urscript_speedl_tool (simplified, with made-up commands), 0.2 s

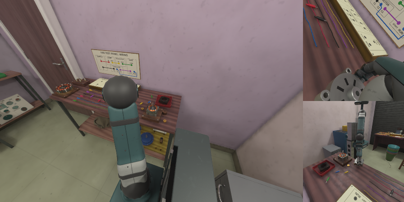R -184 587 634, 0 100 0, -21 0 98, 82, tips 15 -1 125, 21 96 125, 4 96 125. Base. Head -72 39. Camera 650, 0 63 78, 100 0 0

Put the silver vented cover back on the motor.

speedl(in_tool([-0.028, -0.012, -0.218, 0.04, 0.01, 0.04]), a=5)
rq_move(76)
set_thumb([0.000, 0.000, 0.000])
set_index([0.000, 0.000, 0.000])
set_middle([0.000, 0.000, 0.000])
set_base([0.000, 0.000, 0.00])
set_head([0.00, 0.00])
